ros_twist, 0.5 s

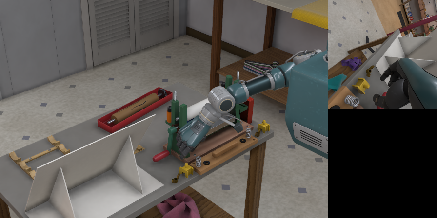R 512 47 95, 41 -4 -91, -11 99 -9, 21, tips 15 22 124, 15 72 125, 6 43 74, -10 41 66, -21 39 60. Base. Camera -490 1058 1116, 64 -57 -51, -67 -74 -1

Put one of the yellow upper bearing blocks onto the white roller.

twist: {linear: {x: 0.001, y: 0.001, z: -0.013}, angular: {x: 0.00, y: -0.02, z: 0.04}}
gripper: {position: 0.020}
thumb: {thumb_x: 0.000, thumb_y: 0.005, thumb_z: 0.000}
index: {index_x: -0.001, index_y: -0.005, index_z: 0.000}
middle: {middle_x: 0.000, middle_y: 0.000, middle_z: 0.000}
ring: {ring_x: 0.000, ring_y: 0.000, ring_z: 0.000}
little: {little_x: 0.000, little_y: 0.000, little_z: 0.000}
cmd_vel: {linear: {x: 0.000, y: 0.000}, angular: {z: 0.000}}
